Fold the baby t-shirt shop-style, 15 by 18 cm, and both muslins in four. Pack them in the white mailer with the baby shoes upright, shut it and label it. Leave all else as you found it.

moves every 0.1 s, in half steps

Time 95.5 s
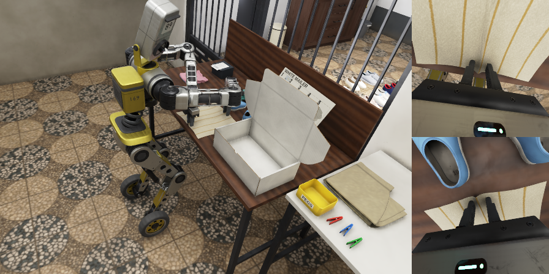C540 R550761617501600500550500413025e545686548 L497761586500600500550500413026e485681652

hold
hold
hold
R500504500500500500495 L500504500500500500494
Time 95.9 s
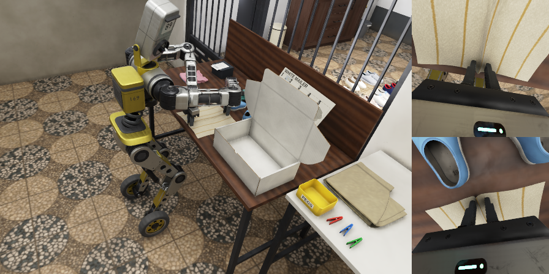C540 R550761617500600500550500413015e545686548 L497761586500600500550500413015e485681652

hold
hold
hold
R501504498500500500495 L499504502500500500495
hold
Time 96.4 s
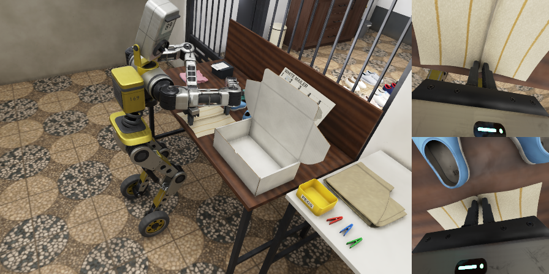C540 R550761617500600500550500413011e545686548 L497761586500600500550500414010e485681652

hold
hold
R501504498500500500497 L500504500500500500497
R501504498500500500497
L500504500499500502504
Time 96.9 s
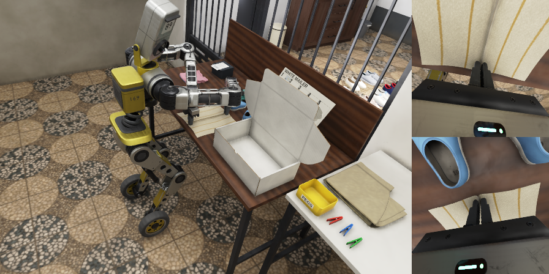C540 R550761617500600500550500413006e545686548 L497761586501600500550500413004e485681652

hold
R500504500499500502495 L499504502502500501495
hold
R501504498500500500500
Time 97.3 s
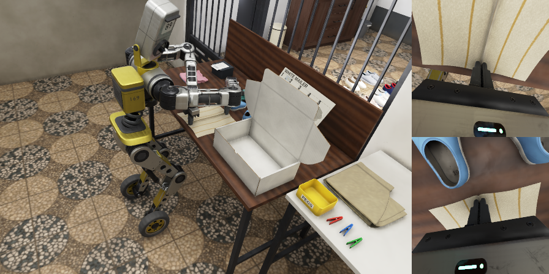C540 R550761617500600500550500413002e545686548 L497761586500600500550500414002e485681652

hold
hold
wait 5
R501482498 L499484502
R501462498 L499462502
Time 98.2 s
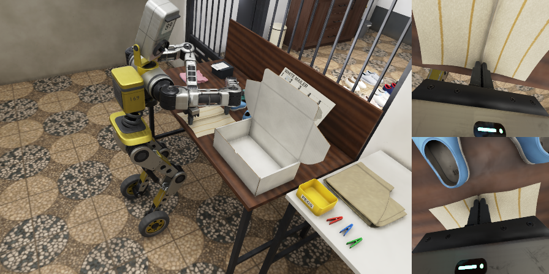C540 R550759617500600500550500413002e546685548 L497759586500600500550500414002e485680653

R500450500 L500452500
R499450502 L500452500
R500452500 L500452500497500497500
R501452498 L501452498494500498500e492472512
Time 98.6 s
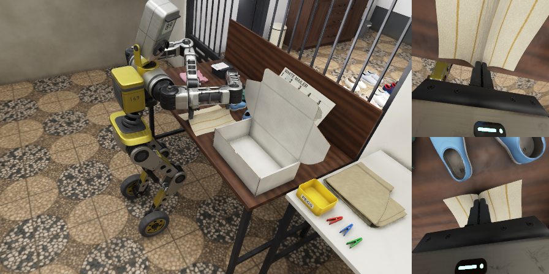C540 R550749617500600500550500413002e546680546 L497749586501600499550499413002e483675655

R501452498 L501454498494500498500e491470513
R503454497 L500454497493500496500
R503456497 L500454497493500496500
R501454498 L501454498494500498500
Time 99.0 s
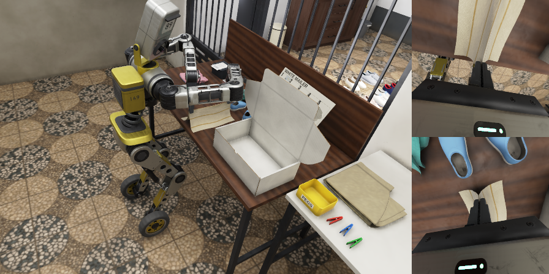C540 R551738616500600500550500413002e546675545 L497738585503600494550493414002e481669658

R501454498e497470497 L500454497494500498500
R501454498e497472497 L501454498493500496500
R501454498 L501454498493500496500
R501458498 L500458497494500498500
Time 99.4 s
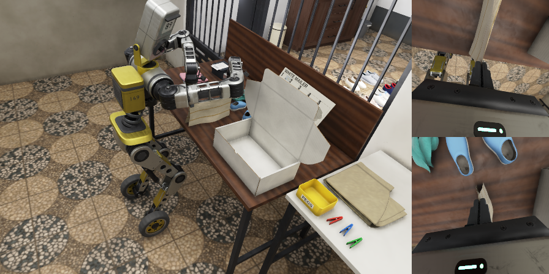C540 R551729616500600500550500413002e545670544 L497729585506599490550488414002e479665661

R501472498 L498474499497500497500
hold
hold
hold
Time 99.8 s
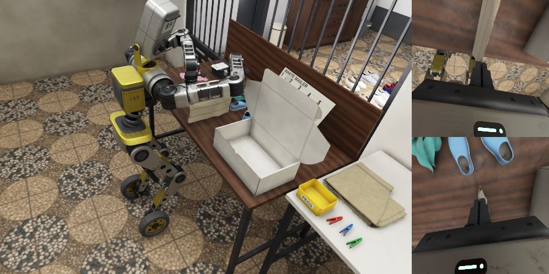C540 R551724616500600500550500413002e545669544 L497725585507599488550486414002e478664662

hold
hold
hold
hold
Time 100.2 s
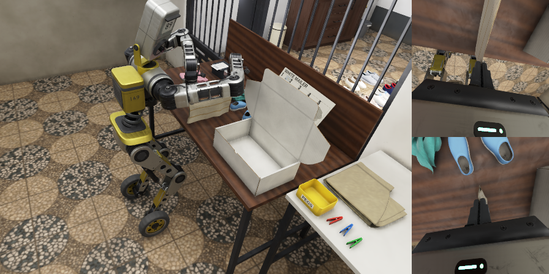C540 R551725616500600500550500413002e545669544 L497725585507599488550486414002e478664662

hold
hold
hold
hold
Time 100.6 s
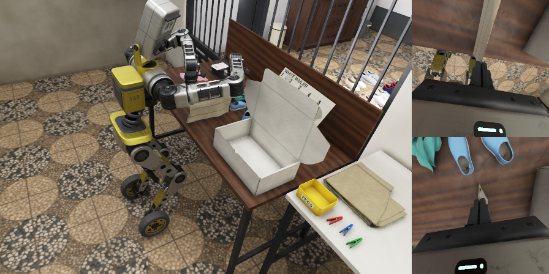C540 R551725616500600500550500413002e545669544 L497725585507599488550486414002e478664662

R500510506 L500510503506500505500
R501520508 L499520507513500509500
R499526510 L499524510516502509500
R498524511 L498522511515500507500
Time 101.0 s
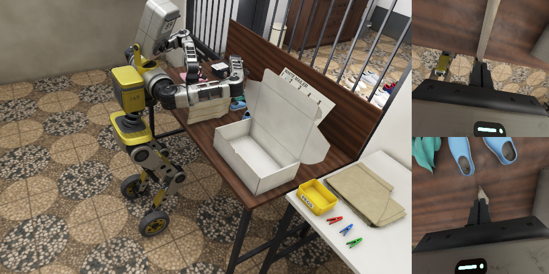C540 R551727617500600500550500413002e545670546 L497727586503600494550494414002e480664658

R494522513 L494522513509500505500
R491522516 L490522518
R490520521 L489522519
R490520521 L489522519
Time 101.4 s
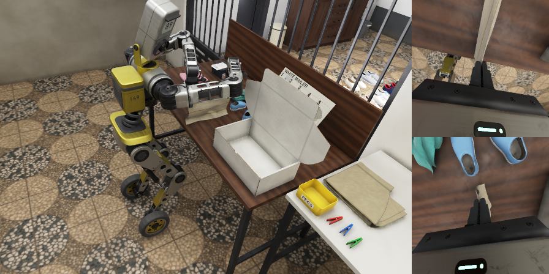C540 R549733621500600500550500413002e545673549 L495733590500600500550500413002e480666659

R490522518 L489522519
R489522519 L490520518
R489522522 L487522521
R488526524e493508523 L486526522
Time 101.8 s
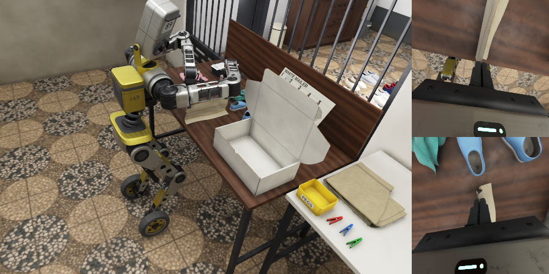C540 R547738625500600500550500413002e544676554 L493738594500600500550500413002e478668663

R486526525e492508525 L485526524
R486526525e491508526 L485526524
R488526524e492514522 L486526525
R488526524 L488526524
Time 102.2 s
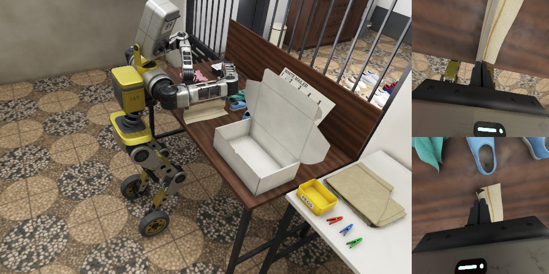C540 R544744630500600500550500413002e542678559 L490744599500600500550500413002e475671668

R486526525 L486526522
R486528525 L485528524
R488526524 L486526525
R488526524 L488526524
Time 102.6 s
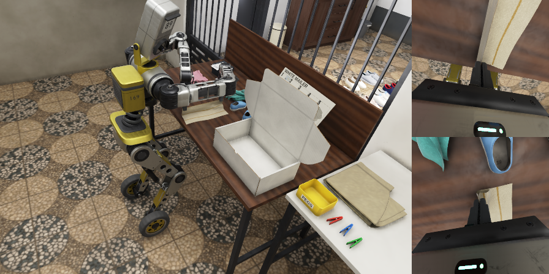C540 R541750636500600500550500413002e539682565 L487750605500600500550500413002e473674672

R488526524 L486526522
R485526524 L485526524
R485522524 L486522525
R488520524 L486520525e484502515
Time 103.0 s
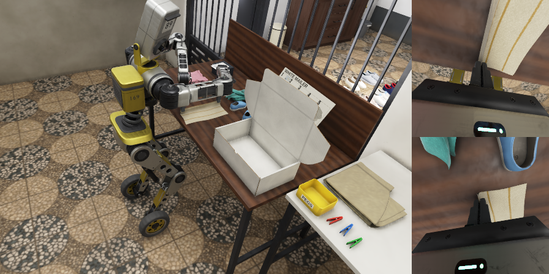C540 R538755640500600500550500413002e536686570 L484755609500600500550500413002e469677677

R486518525 L485518524
R488516524 L488516524
R493510515 L491510513
hold
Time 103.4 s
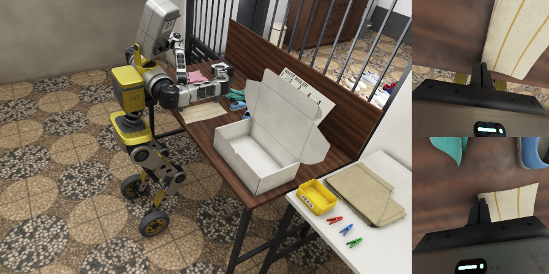C540 R535758645500600500550500413002e532688575 L481758614500600500550500413002e466677680

L500500500
hold
R500500500500500500510 L500500500500500500510
R500500500500500500506 L500500500500500500506
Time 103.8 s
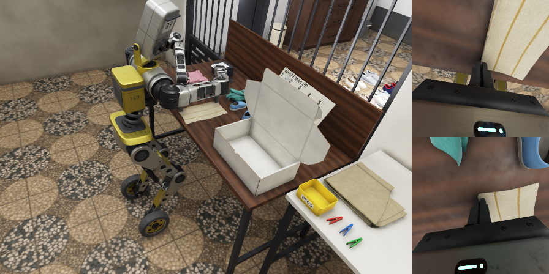C540 R535758645500600500550500413010e532688575 L481758614500600500550500413012e466677680

hold
hold
R500500500500500500506 L500500500500500500506
hold
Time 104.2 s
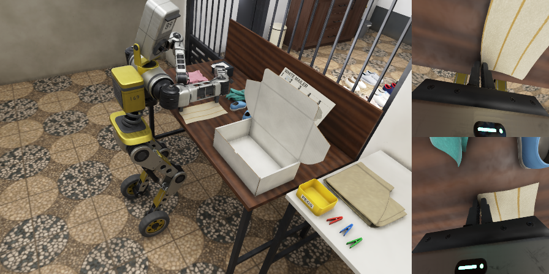C540 R535758645500600500550500413006e532688575 L481758614500600500550500413007e466677680

hold
hold
hold
hold
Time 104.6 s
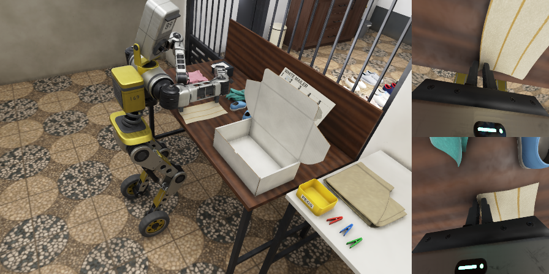C540 R535758645500600500550500413007e532688575 L481758614500600500550500413012e466677680

hold
hold
R500500500500500500506 L500500500500500500506
hold
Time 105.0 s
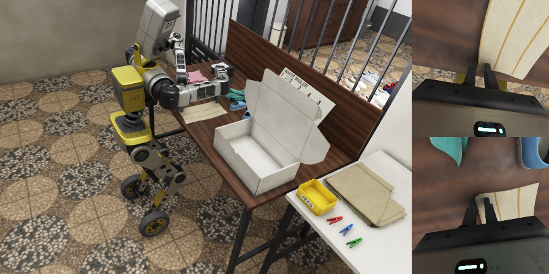C540 R535758645500600500550500413018e532688575 L481758614500600500550500413018e466677680

R499500502
R495498509 L496498507
R491498516 L491498516
R489498519 L490498521
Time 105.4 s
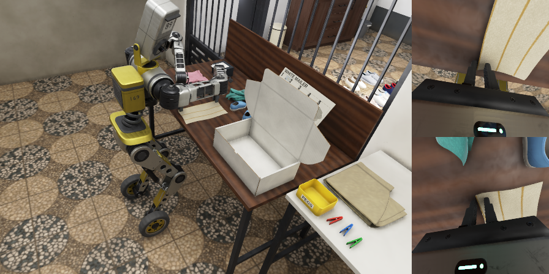C540 R534758647500600500550500413018e531688577 L480758616500600500550500413018e464677681

R490500518e484494521 L490498518
R490500518 L490500518
R490494518500500500503 L490496518500500500503
R494482510 L492482512
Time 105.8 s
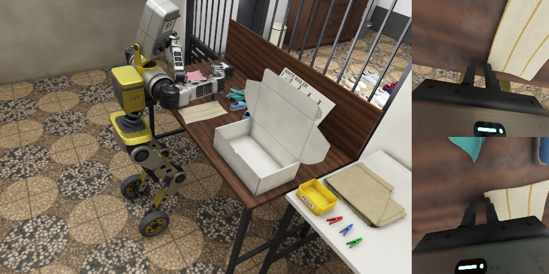C540 R531757651500600499550500413021e528688581 L477757620500600500550500413021e460676685

R498468506500500500503 L496468505500500500503
R500460503 L499462502
R498462499500498500500 L500462503500502500500
R500470479500484500500 L508468509500514500500
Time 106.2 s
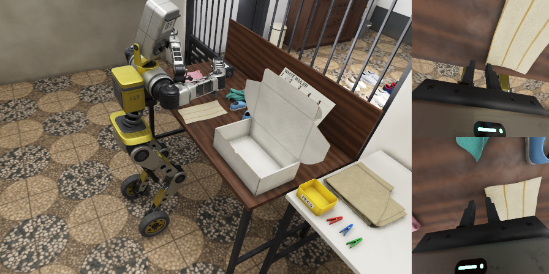C540 R531750652500600500550500414024e528684581 L477750621500600500549500413024e457671686

R501478459500470500503 L514476517502528501503
R504480450500466500500 L517482520502534501500
R501480450500464500500 L517482520500536500500e482482508
R501482450500464500500 L516482522500536500500e481482510
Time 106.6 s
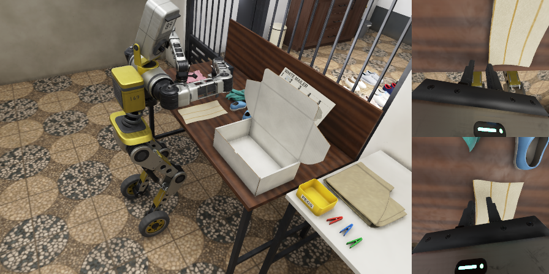C540 R532745641500600500572500431027e536680571 L481745626500600500524500403027e453668688

R502482449500466500500 L516482522500536500500e482488508
R502482449499466502500 L517482520500536500500e485488505
R501480450499464502504 L517482520500536500504e485490505
R501480450500464500500 L516480522500536500500
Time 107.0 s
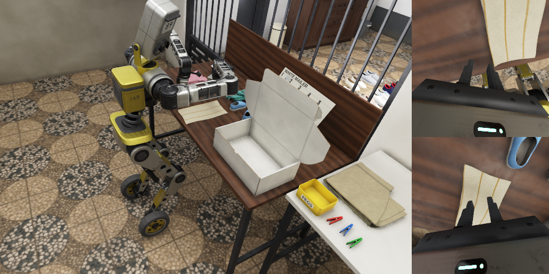C540 R532740630500600500588500453031e541677560 L484741630500600500497500400031e449665689

R501482450500464500500e517484453 L516480522500534500500
R501482450499466502500e514482454 L516482522500534500500
R501482450499466502500 L517482520500536500500
R501482450498464499500 L517482520500536500500
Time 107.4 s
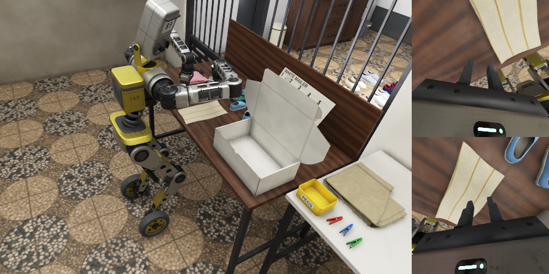C540 R532737618500600500598500478031e545674549 L488736635500600500470499404031e446664691

R501480450498464499504 L516482522501536498504
R501480450499466502500 L514480520501536498500
R502482449499466502500 L514480520500536500504
R502482449500464500500 L517482520500536500500
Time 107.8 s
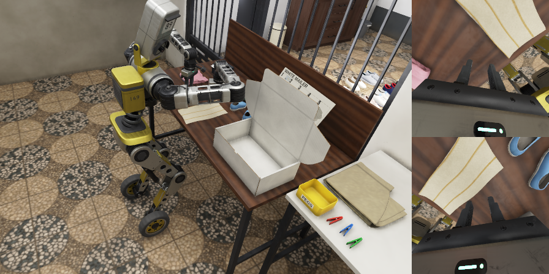C540 R533733609500600500600500501035e547673538 L491733639500600500449500414036e444664692

R502482454500466500500 L516484519500532500500
R501488472500480500500 L511490512500520500500
hold
L499500502
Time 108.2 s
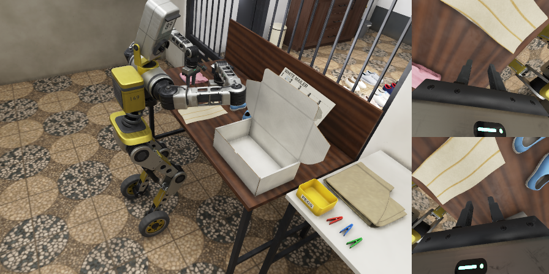C540 R533730602500600500598500518035e547672531 L493730641500600499436500424036e443664692

hold
R499506502500498500503 L503504497500502500500
R489524504502490501500 L516524487498510499500
R478544504506482502500e503518500 L530544478495518496500e533520489
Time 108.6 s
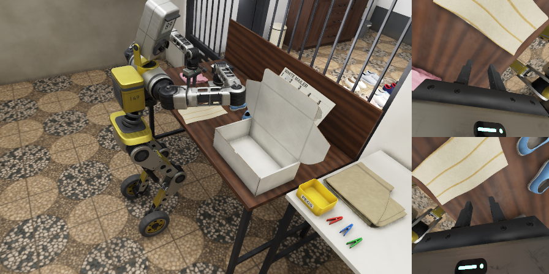C540 R531734603499600501597500523038e547673532 L495734640501600499432499427036e445665692

R474554506509478502500e501524498 L536554470492522493500e537526487
R472554508510478504500e500528497 L536554468492522493503e536532489
R472554508509478505500 L533554471492522493500e532532488
R472554508510478504500 L535554472492522493500
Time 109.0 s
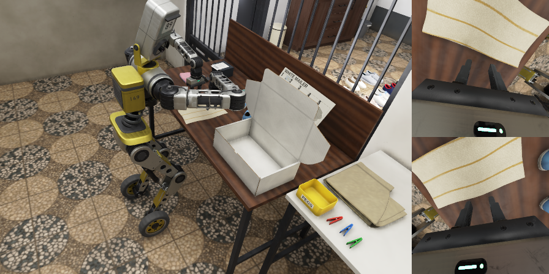C540 R525746604496600508592501539038e548679532 L503746633504600493420499439039e452671689

R471554506509476502503 L536552470492524493500
R474550506507478504500 L532550472492522493500
R483538504506488502500 L520540483497512495500
R494528500 L507528495
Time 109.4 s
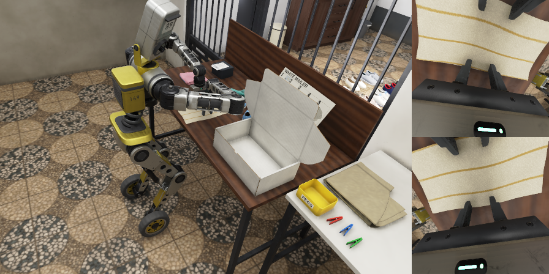C540 R520756605493599512587500550041e547686532 L509756629507599488413500450039e458679686

R500522500500500500500 L500520500
R500520500 L500520500500500500500
R500514500 L500516500
R501510498 L500510500
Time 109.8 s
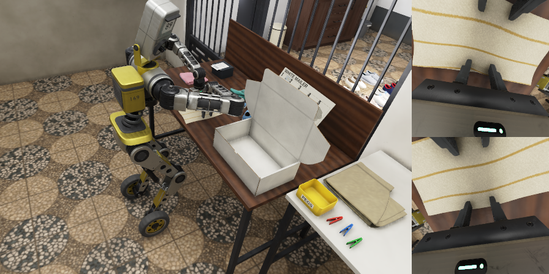C540 R520759605493599512587500550041e547688532 L509759628507599488413500450039e459681686

R500508500 L499508502
R500508500 L499508502
hold
R500502500500500500497 L500504500
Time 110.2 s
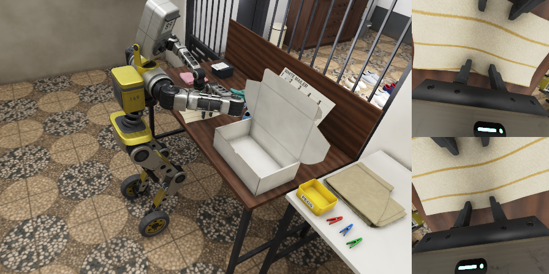C540 R520760605493599512587500550040e547689533 L509760629507599488413500450039e459682686

R500502500500500500509
hold
hold
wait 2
R500502500500500500495 L500504500500500500495
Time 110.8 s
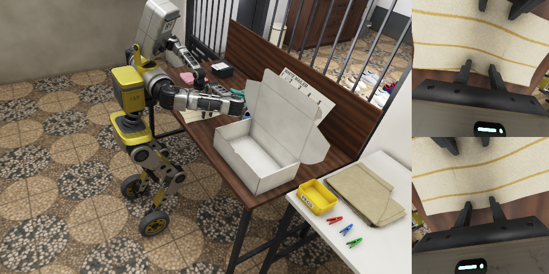C540 R520760605493599512587500550040e547689533 L509760629507599488413500450039e459682686

hold
hold
hold
R501502498500500500495 L500504500500500500495
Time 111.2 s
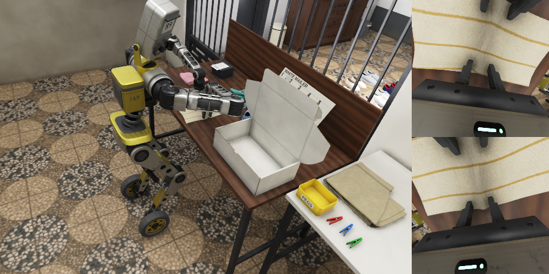C540 R520760605493599512587500550030e547689533 L509760628507599488413500450030e459682685

hold
hold
hold
R500502500500500500495 L500504500500500500495
hold
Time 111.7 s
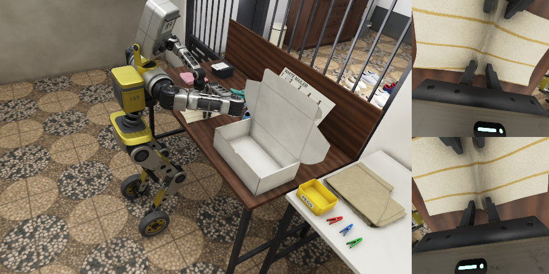C540 R520760605493599512587500550025e547689532 L509760628507599488413500450025e459682685

hold
hold
R500502500500500500495 L499504502500500500494
hold
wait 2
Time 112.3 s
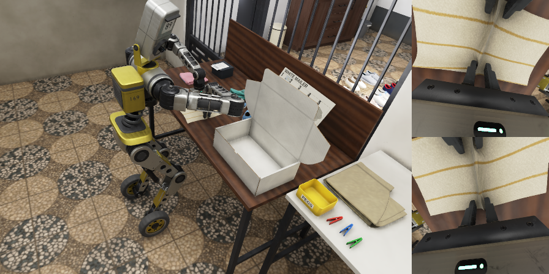C540 R520760605493599512587500550020e547689532 L509760628507599488413500450020e459682686

R502502501500500500494 L502504501500500500495
hold
hold
hold
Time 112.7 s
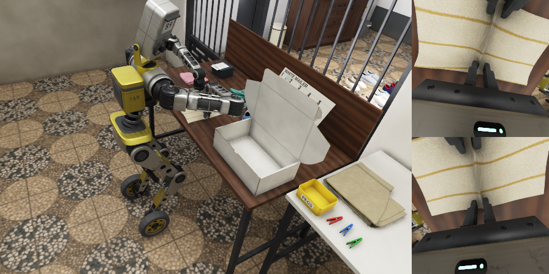C540 R520760605493599512587500550014e547689532 L509760628507599488413500450015e459682686

R500502500500500500496 L499504502500500500495
hold
hold
hold
R501502498500500500497 L499504502500500500497
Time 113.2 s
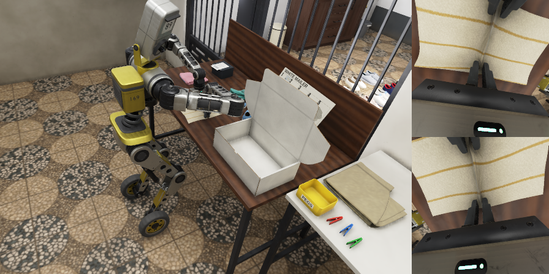C540 R520760605493599512587500550006e547689532 L509760629507599488413500450004e459682686

hold
hold
hold
R500502500498500499495 L500504500500500500495
hold
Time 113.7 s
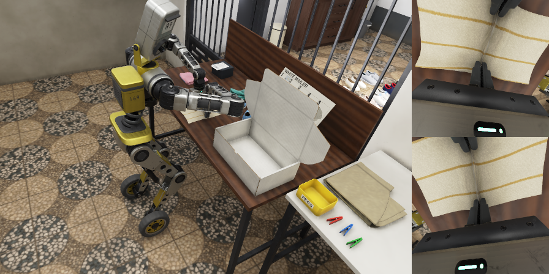C540 R520760605493599512587500550003e547689532 L509760629508599488413500450002e459682686

hold
hold
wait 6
R500484500 L499484502
R500464500 L499464502
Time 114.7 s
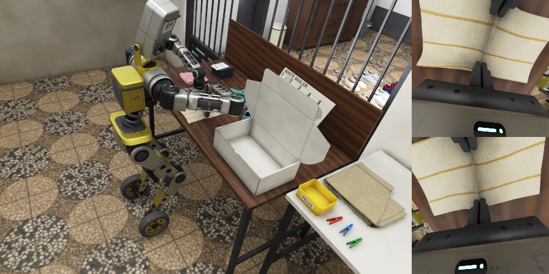C540 R520758605493599512587500550003e547688532 L509758629508599488413500450002e459682686

R500452500e502472494 L500454500
R501452498e502466494 L500454497
R504454490 L501454490e505472494
R504456480 L503456481e509468489
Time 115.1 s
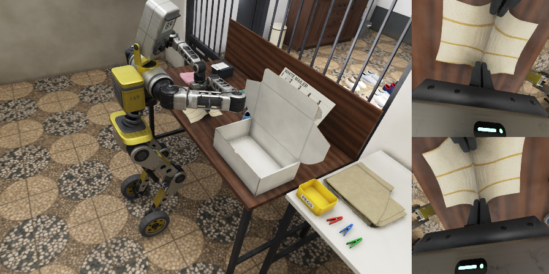C540 R521747604494599512587500550003e548682531 L509747627508599488413500450002e458676686

R507458477 L505456476e515476486
R507458477 L504458474e513482488
R507456477 L504456477e512476486
R505458476 L503458476
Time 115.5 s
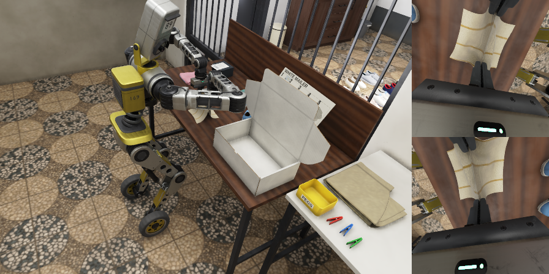C540 R522739599493599512587500550003e547677524 L510739622508599488413501450002e461670683

R507458477 L503458476
R507458477 L504458477
R507458477 L504458477
R506460478 L504460477
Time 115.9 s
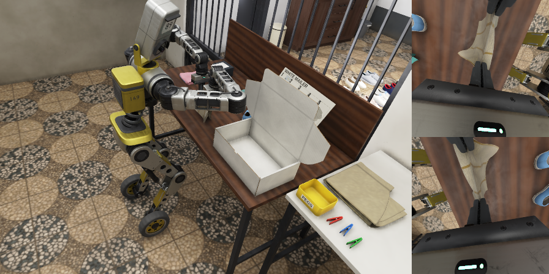C540 R524729594493599512587500550003e546673518 L511729616508599488413500450002e463666680

R503476487 L502476486
R501492496
hold
hold
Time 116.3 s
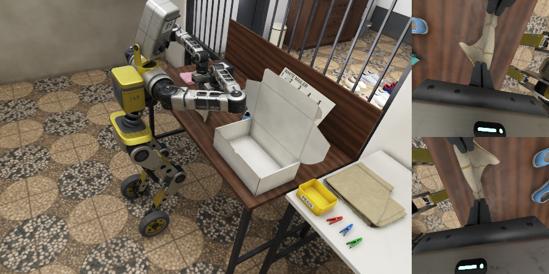C540 R524726593493599512587500550003e546672516 L511727615507599488413500450002e464664679

L500500500
hold
hold
hold
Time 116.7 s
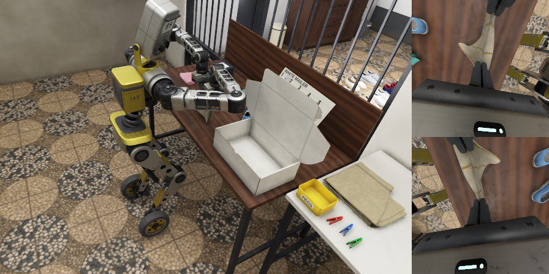C540 R524726593493599512587500550003e546672516 L511727615507599488413500450002e464664679

hold
hold
hold
hold
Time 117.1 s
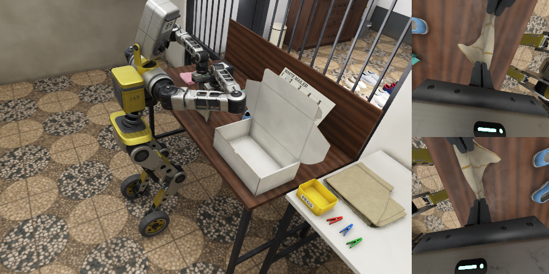C540 R524726593493599512587500550003e546672516 L511727615507599488413500450002e464664679

hold
hold
hold
hold
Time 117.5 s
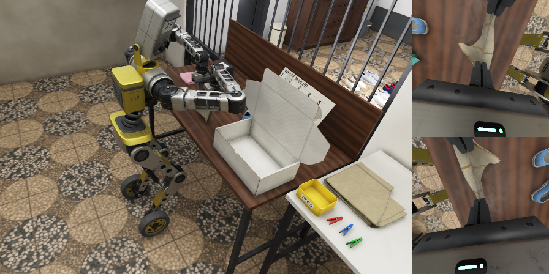C540 R524726593493599512587500550003e546672516 L511727615507599488413500450002e464664679

hold
hold
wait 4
R519500493 L517498493
R536498486 L535496488
